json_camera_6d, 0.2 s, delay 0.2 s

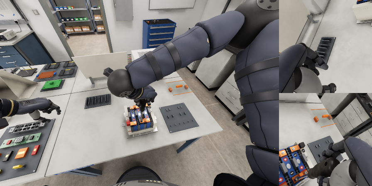R 14 43 461, -1 67 74, 70 -53 49, 26, tips 12 26 124, 24 66 125, 7 68 125, -10 42 56, -22 42 51. L -418 113 479, 0 67 74, -53 63 -57, 19, tips 15 -23 125, 16 -70 125, 6 -43 74, -10 -40 66, -21 -39 59. Base. Camera 673, 0 -67 -74
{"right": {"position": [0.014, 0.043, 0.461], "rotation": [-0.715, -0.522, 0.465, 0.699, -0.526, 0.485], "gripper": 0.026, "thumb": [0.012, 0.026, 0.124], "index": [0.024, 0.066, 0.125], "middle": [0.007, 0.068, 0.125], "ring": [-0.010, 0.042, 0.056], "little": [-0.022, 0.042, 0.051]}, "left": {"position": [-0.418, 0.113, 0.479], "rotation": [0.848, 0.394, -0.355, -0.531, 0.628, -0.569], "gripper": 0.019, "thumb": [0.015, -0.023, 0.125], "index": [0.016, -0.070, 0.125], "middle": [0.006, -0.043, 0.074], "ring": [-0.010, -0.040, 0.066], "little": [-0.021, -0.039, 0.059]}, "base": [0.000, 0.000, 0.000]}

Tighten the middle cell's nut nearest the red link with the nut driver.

{"right": {"position": [0.014, 0.043, 0.460], "rotation": [-0.166, -0.728, 0.665, 0.986, -0.124, 0.111], "gripper": 0.010, "thumb": [0.019, 0.047, 0.118], "index": [0.023, 0.056, 0.122], "middle": [0.006, 0.056, 0.121], "ring": [-0.010, 0.043, 0.056], "little": [-0.021, 0.041, 0.051]}, "left": {"position": [-0.418, 0.113, 0.479], "rotation": [0.848, 0.394, -0.356, -0.531, 0.629, -0.568], "gripper": 0.019, "thumb": [0.016, -0.023, 0.125], "index": [0.015, -0.070, 0.125], "middle": [0.006, -0.044, 0.074], "ring": [-0.010, -0.040, 0.066], "little": [-0.021, -0.039, 0.059]}, "base": [0.000, 0.000, 0.000]}
